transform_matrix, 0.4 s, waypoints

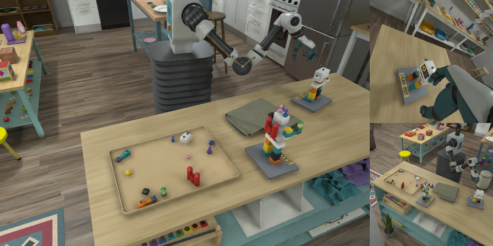R 540 -399 261, -1 0 -100, 93 -38 -1, 57, tips 15 11 124, 24 82 125, 6 82 125, -10 40 66, -22 39 59. Base. Camera -340 -1500 833, 17 77 -62, 97 -22 -1
matrix: 0.376 0.926 -0.011 0.540 0.927 -0.376 0.002 -0.399 -0.002 -0.011 -1.000 0.261; gripper: 0.057; thumb: 0.015 0.011 0.124; index: 0.024 0.082 0.125; middle: 0.006 0.082 0.125; ring: -0.010 0.040 0.066; little: -0.022 0.039 0.059
base: 0.000 0.000 0.000

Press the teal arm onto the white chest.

matrix: 0.378 0.926 -0.011 0.540 0.926 -0.378 0.003 -0.399 -0.001 -0.011 -1.000 0.261; gripper: 0.064; thumb: 0.015 -0.007 0.124; index: 0.018 0.102 0.125; middle: 0.005 0.050 0.097; little: -0.021 0.039 0.060
